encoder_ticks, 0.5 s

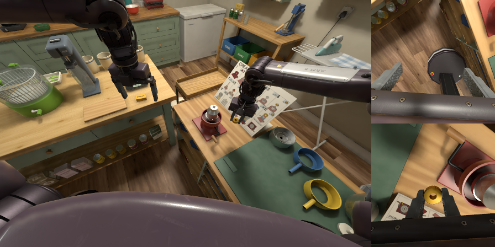R joints 106 32 -121 83 -69 15 -18, 552 -204 177, 0 0 -100, 36 93 0, 30. L joints 145 39 -131 107 -77 38 147, 461 222 374, 0 0 -100, 0 -100 0, 110. Torso joints 780. Base. Camera 129 9 691, 58 7 -81, 12 -99 0
3250,2409,676,2997,1259,2224,1842,30,3698,2488,556,3265,1173,2478,3724,110,780,0,0,2048

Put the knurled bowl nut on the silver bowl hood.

3273,2293,665,2899,1248,2299,1632,21,3698,2488,555,3266,1174,2478,3725,110,780,0,0,2048
